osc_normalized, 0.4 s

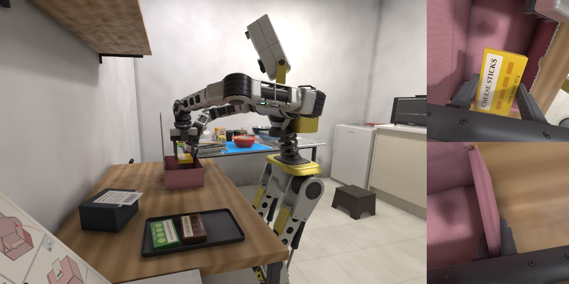R 486 -146 871, 40 0 -92, -1 -100 -1, 9. L 488 13 968, 0 1 -100, -100 1 0, 59. Base. Camera 574 879 1202, -24 -95 -20, -97 24 0

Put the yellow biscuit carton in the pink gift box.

[0.000, 0.000, 0.000, 0.000, 0.000, 0.000, 1.00, 0.007, -0.090, -0.458, 0.000, 0.000, 0.000, 0.02, 0.000, 0.000, 0.000]
